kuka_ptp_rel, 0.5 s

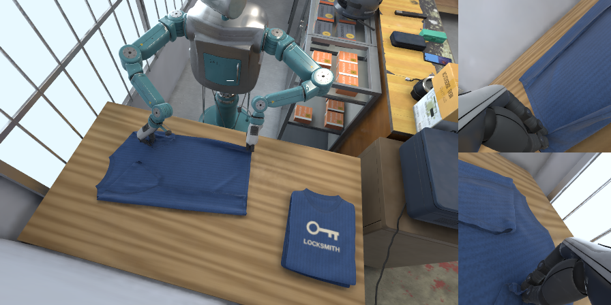R joints 99 29 -107 83 56 -88 118, 613 -249 22, 0 0 -100, 53 -85 0, 0, tips 13 39 125, 21 47 124, 5 50 126. L joints 99 55 -103 121 40 -70 85, 539 234 64, 7 1 -100, -99 -12 -7, 0, tips 15 -39 125, 22 -49 125, 3 -45 124. Torso joints 228. Base. Camera 1130 238 1045, -48 -8 -87, -23 97 4

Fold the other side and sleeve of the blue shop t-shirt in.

R: PTP_REL {A1 1.99, A2 0.17, A3 -0.53, A4 0.59, A5 1.51, A6 -0.47, A7 -0.39}
L: PTP_REL {A1 0.09, A2 0.05, A3 0.04, A4 0.09, A5 0.08, A6 -0.05, A7 -0.05}
L: GRIP(0.1)
